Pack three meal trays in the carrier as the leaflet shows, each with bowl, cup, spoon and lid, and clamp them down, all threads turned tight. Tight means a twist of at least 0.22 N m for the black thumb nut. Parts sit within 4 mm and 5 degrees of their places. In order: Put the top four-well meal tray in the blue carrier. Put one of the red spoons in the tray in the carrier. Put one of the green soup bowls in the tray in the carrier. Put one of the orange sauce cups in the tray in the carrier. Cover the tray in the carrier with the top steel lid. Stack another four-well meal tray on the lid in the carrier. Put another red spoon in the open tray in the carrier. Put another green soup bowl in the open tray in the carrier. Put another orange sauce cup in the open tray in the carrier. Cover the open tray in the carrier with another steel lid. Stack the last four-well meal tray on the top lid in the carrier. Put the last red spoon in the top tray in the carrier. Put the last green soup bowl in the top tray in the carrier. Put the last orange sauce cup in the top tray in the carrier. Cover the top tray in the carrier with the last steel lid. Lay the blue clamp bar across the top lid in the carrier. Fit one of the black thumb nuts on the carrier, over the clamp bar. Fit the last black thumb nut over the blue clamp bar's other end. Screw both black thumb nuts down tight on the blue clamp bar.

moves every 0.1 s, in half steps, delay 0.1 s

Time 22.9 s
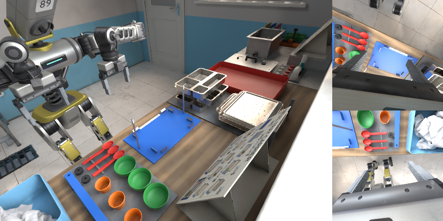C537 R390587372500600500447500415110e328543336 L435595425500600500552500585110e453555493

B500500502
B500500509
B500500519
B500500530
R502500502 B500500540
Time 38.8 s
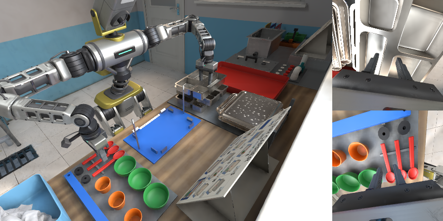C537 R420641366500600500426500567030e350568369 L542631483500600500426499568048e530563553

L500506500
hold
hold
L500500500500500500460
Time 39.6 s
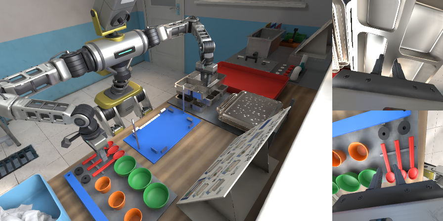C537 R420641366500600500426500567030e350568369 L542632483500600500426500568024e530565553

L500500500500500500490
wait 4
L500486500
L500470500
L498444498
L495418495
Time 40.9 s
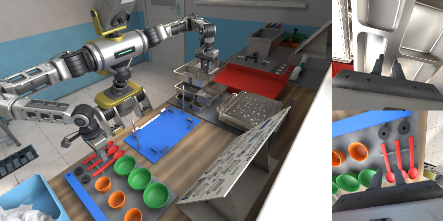C537 R420641366500600500426500567030e350568369 L541606482500600500426500568024e531559552

L475396471e512450465
L467404460e514444455
L454422446e513440443
L442442432e510438433
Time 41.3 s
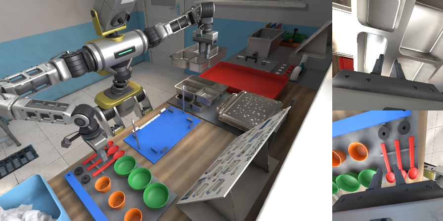C537 R420641366500600500426500567030e350568369 L536587476500600500426500568024e533551545

L433466423e507440426
L430484417e506448420
L428500416e503456414
L428512416e497462409
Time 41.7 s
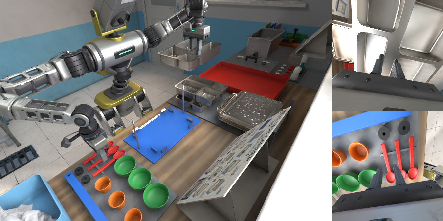C537 R420641366500600500426500567030e350568369 L520578457500600501426500567024e535536524

L430520417e494470406
L430526417e490476404
L432536419e486484403
L435546423e482494405
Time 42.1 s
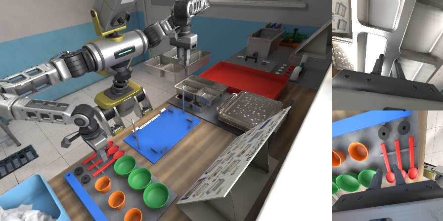C537 R420641366500600500426500567030e350568369 L504583439500600501426500567024e532530502

L442560430e483506411
L449572437e484516417
L458586448e487526426
L467596460
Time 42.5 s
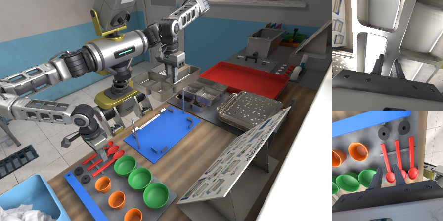C537 R420641366500600500426500567030e350568369 L492597425500600501426500567024e528533484

L477604473
L486608482
L490610487
L493608491
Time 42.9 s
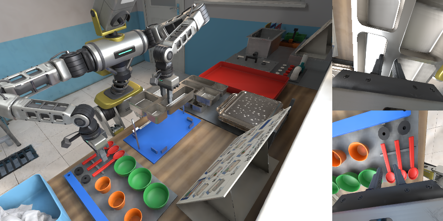C537 R420641366500600500426500567030e350568369 L487620419500600501426500567024e528543472

L495600495e496546469
L498586498
L500560500
L500534500
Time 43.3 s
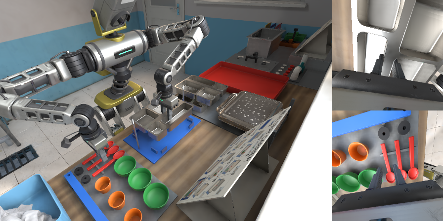C537 R420641366500600500426500567030e350568369 L486641418500600501426500568024e527553467

L500514500
hold
hold
hold
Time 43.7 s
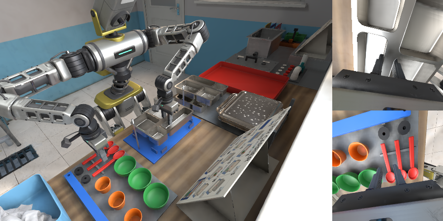C537 R420641366500600500426500567030e350568369 L486644418500600500426500568024e527554466

R502510500 L498504500
R504520500 L498514500
R504530502 L500524500
R506538503502502500500 L500526500500500502500
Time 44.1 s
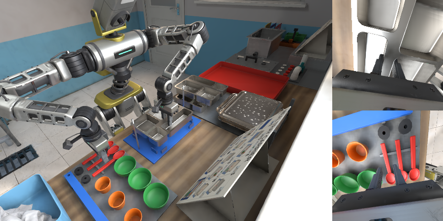C537 R421645366500600500426500567030e352568368 L486647418500600500426500568024e526556465

R502540500 L500528500
R500536500500500500500 L500526500
R500528500 L498520502
R500522502 L498514502
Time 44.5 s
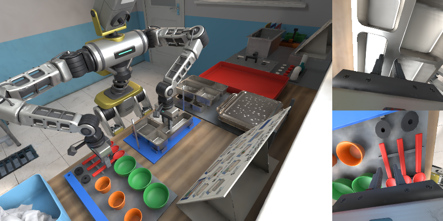C537 R421653366500600501426499568030e355569366 L486653418499600500426499568024e526560464

R500512500 L500506500
R500506500 L500502500
hold
hold
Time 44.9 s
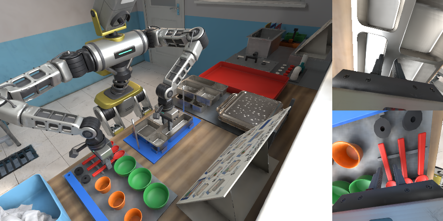C537 R421655367500600501426499568030e356570366 L486655418500600500426500568024e526561464

hold
R500498500500500500470
hold
hold
hold
